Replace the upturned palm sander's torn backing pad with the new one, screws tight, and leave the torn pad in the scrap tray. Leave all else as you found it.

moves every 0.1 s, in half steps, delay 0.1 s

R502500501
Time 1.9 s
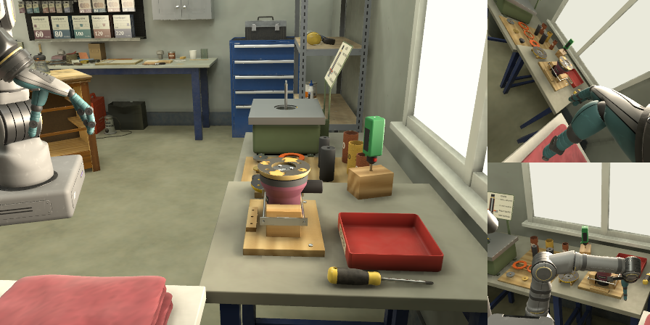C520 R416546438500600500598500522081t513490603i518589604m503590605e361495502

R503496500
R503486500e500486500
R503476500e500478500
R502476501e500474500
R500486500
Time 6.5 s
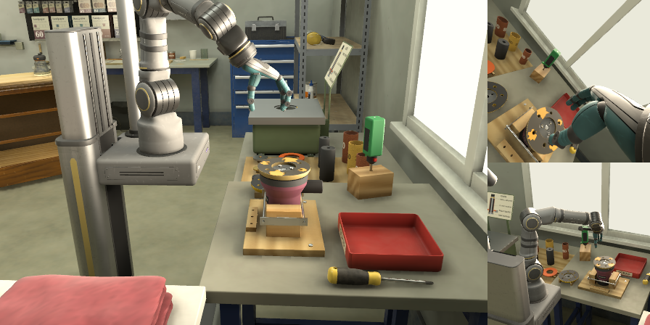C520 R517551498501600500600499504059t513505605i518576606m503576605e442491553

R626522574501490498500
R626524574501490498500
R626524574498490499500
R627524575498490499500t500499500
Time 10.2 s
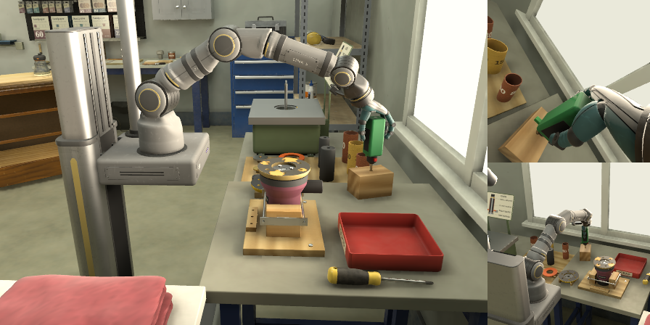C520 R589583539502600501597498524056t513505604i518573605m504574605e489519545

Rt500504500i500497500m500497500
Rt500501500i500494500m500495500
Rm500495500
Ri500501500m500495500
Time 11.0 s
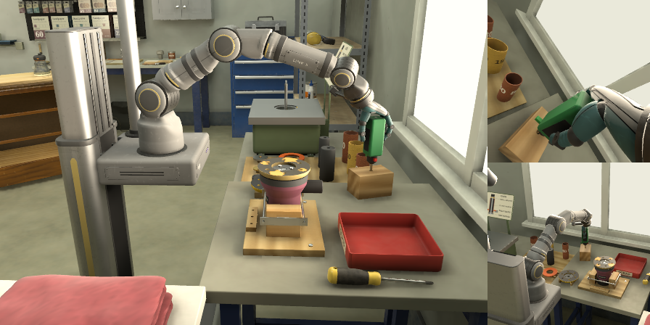C520 R589583539502600501597498524050t513506604i518572605m504565605e489519545

Rt500502500i500499500m499500500
Rt500513500i500492500m500497499
Rt501524497i500485499m500494498
Rt502528494i500482497m501490497
Rt502523495i499488498m501488497
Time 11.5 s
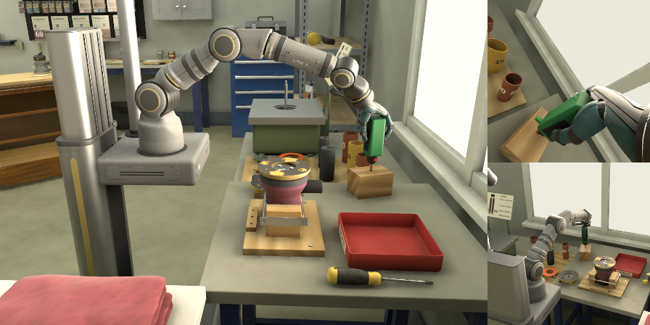C520 R589583539502600501597498525038t513513604i518565605m503564605e489519545

Rt502526493i499484497m500483496
hold
hold
hold
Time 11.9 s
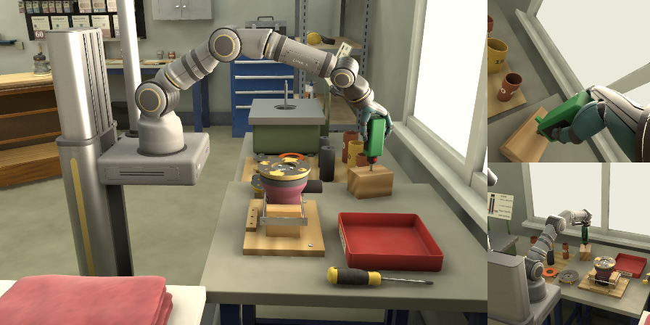C520 R589583539502600501597498525036t513514604i517563605m503562606e489519545

R498500499
hold
R498492499499502502500
R500478500499508502500
R501452498499518502500t501527492m501485495
R501420498500530500500
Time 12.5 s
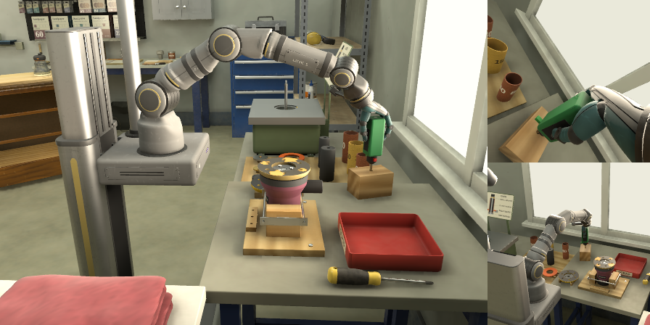C520 R589582539502600501597498523036t513514604i517563605m503562606e488518546

R500394497500540500500
R498374499500548500500
R488372490500548500500
R472386477500544500500
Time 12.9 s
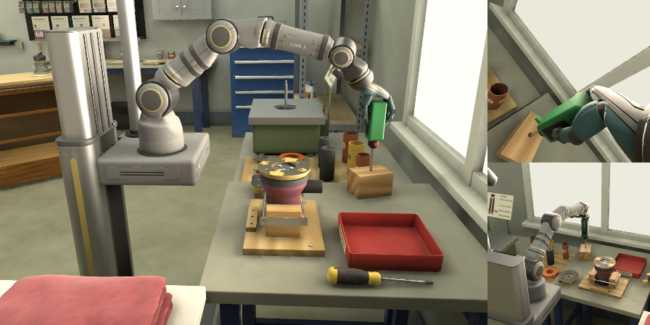C520 R589569538502600501600498505036t513514604i517563605m503562606e486514551

R447408457500538500500
R424428438500532500500
R407440424500528500500
R397446417500526500500
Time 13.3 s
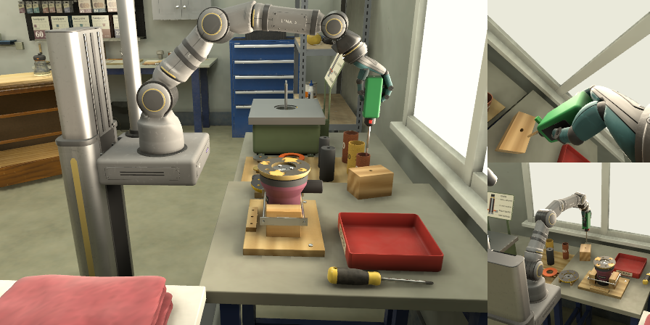C520 R583553533502600500598498482036t513513604i517562605m503562606e480507555

R394448414500526500500
R394450414500526500500
R394452414500524500500
R393454413500524500500
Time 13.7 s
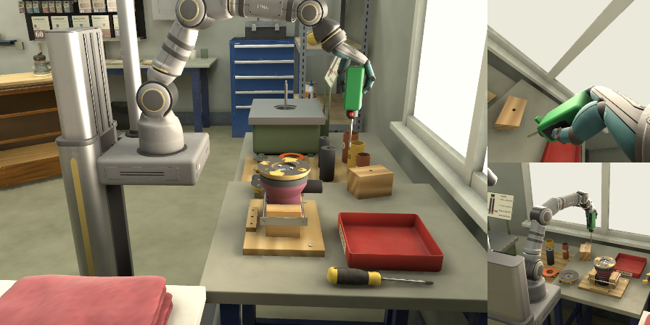C520 R567545520503600500595497468036t513513604i517562605m503562606e466498554

R391458412499520502500t500528493
R390466413500518503500
R390476411500512503500
R390488411500508500500
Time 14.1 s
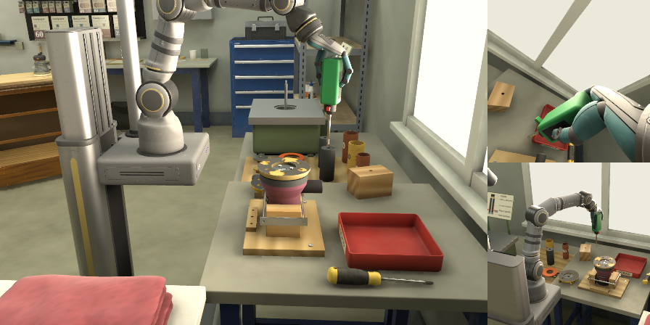C520 R547538505503600500590497456036t512513604i517562605m503562606e452492553

R394498414500504500500
R405504423
R427512441
R452524461
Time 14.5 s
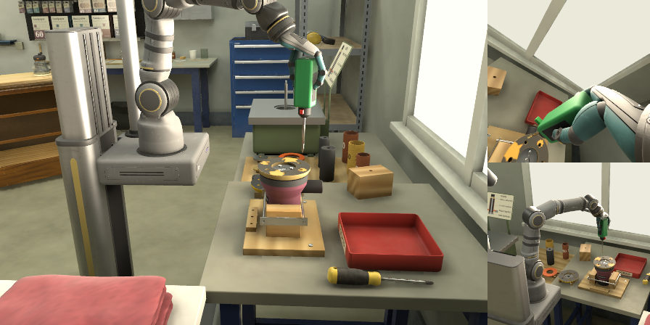C520 R532537493503600499589497454036t512513604i517562605m503562606e446491553

R474524479
R489518491
hold
hold
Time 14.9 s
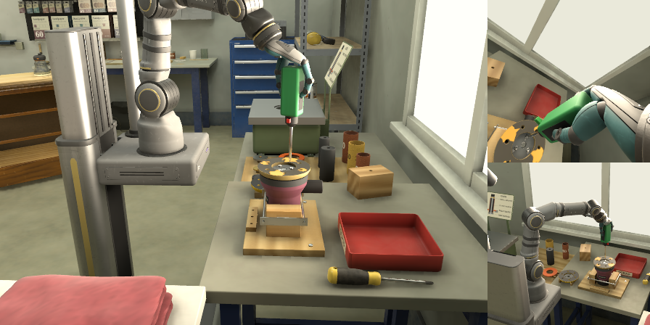C520 R526541488503600500589497454036t512513604i517562605m503562606e444491552

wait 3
R503498500
hold
hold
R502498501
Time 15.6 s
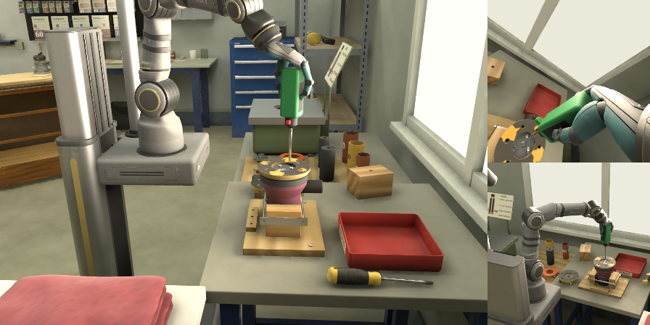C520 R526542488503600500589497454036t512513604i517562605m503562606e444491552

hold
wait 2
R503500497501500498500
R504500495500500497500
R504506495
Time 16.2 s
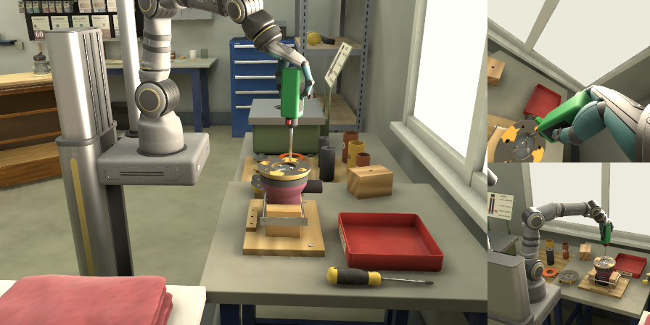C520 R526542488503600500589497454036t512513604i517562605m503562606e444491552

R503510497
R501510498
hold
hold
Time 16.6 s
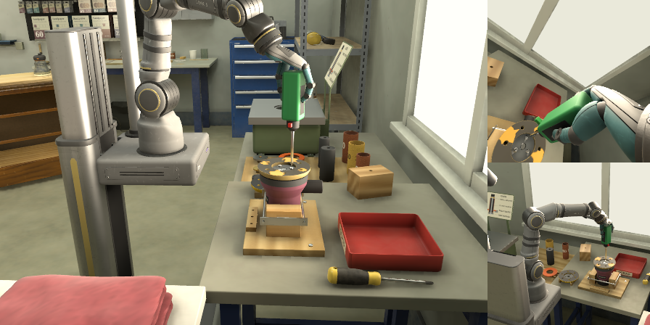C520 R526543488504600499589496454036t512513604i517562605m503562606e445491552

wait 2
R500500500
R500502500
R500506500
R500510500
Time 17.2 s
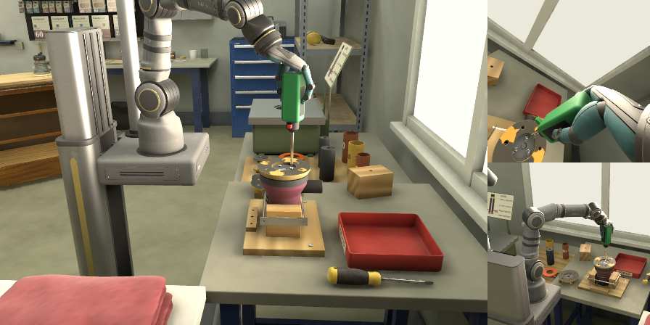C520 R526544488504600499589496454036t512513604i517562605m503562606e445491552

R500516500
R500518500
hold
hold
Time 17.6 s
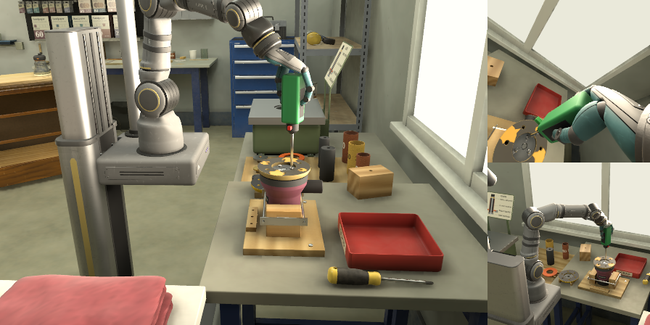C520 R526545488505600499589495454036t512513604i517562605m503562606e445491552

R503514500502500501500
hold
hold
hold
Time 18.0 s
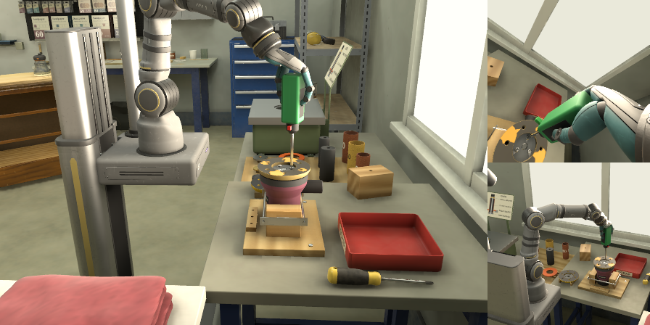C520 R526545488505600500588496454036t512513604i517562605m503562606e445491552

hold
hold
R501514498
hold
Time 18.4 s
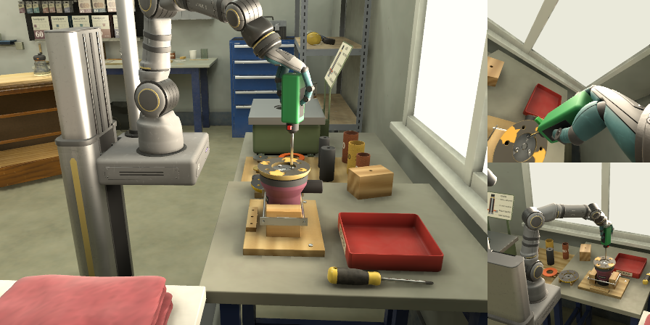C520 R526545488505600500588496454036t512513604i517562605m503562606e445491552

R501514498
hold
R503514500
hold
